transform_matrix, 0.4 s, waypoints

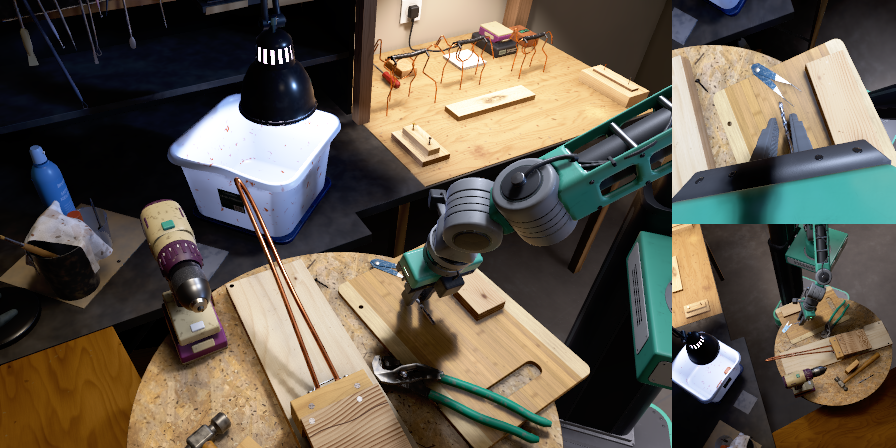R 180 -472 24, -26 -22 -94, -65 76 0, 20. Camera 799 -422 726, -71 -22 -67, -31 95 1
matrix: -0.713 -0.650 -0.262 0.180 -0.610 0.760 -0.224 -0.472 0.345 0.000 -0.939 0.024; gripper: 0.020

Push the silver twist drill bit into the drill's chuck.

matrix: -0.714 -0.649 -0.261 0.180 -0.610 0.761 -0.223 -0.472 0.344 0.000 -0.939 0.022; gripper: 0.000
